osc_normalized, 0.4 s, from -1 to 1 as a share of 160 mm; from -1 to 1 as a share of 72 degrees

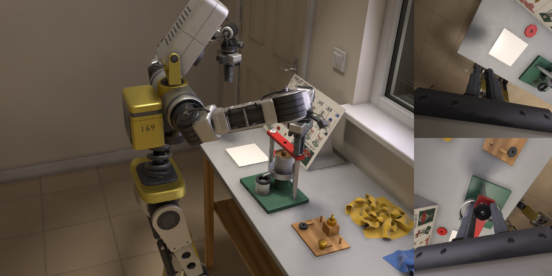R 449 -172 235, 0 0 -100, -77 -63 0, 29. L 370 335 322, 0 0 -100, 33 -94 0, 12. Base. Camera -305 -1435 1074, 27 83 -48, 95 -31 -1

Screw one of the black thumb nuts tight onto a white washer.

[-0.002, -0.001, 0.000, -0.001, 0.001, -0.219, 1.00, 0.000, 0.000, 0.000, 0.000, 0.000, 0.000, 0.77, 0.000, 0.000, 0.000]
